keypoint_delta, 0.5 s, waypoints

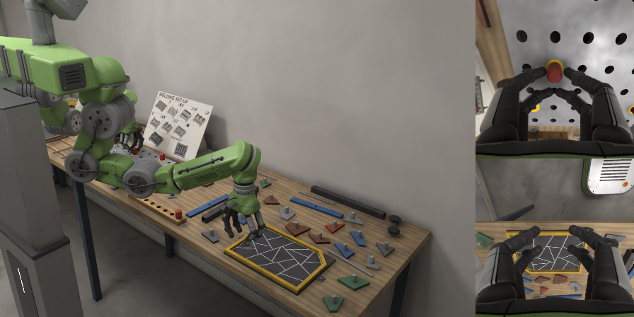R 18 716 1039, 0 100 0, -76 0 65, 44, tips 18 -30 146, 18 30 147, -18 30 147, -18 -30 147. L -518 811 1912, 0 100 0, -67 0 -74, 25, tips 19 21 146, 18 -21 146, -18 -9 142, -18 9 142. Base. Camera 873, 0 41 91, 100 0 0

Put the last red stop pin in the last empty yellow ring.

R500500500503500497496500503t500501500i500500500m500500500r500500500 L500486500495500494507499507t500504500i500495500m500486504r500516504 B500500500
